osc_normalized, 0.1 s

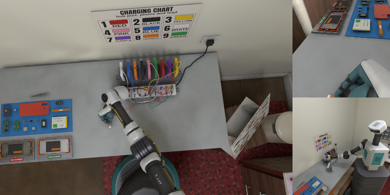R 492 -149 838, -56 29 -78, 62 77 -16, 0, tips 16 40 124, 16 53 125, 6 44 68, -10 40 60, -22 40 54. Base. Camera 295 -275 2091, 14 -10 -99, -64 -77 -1

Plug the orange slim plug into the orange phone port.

[0.003, -0.001, 0.008, 0.000, 0.000, 0.000, 0.92, 0.000, 0.000, 0.000, 0.000, 0.000, 0.000, -0.002, -0.012, -0.007, 0.000, 0.000, 0.000, 0.000, 0.000, 0.000, 0.000, 0.000, 0.000]
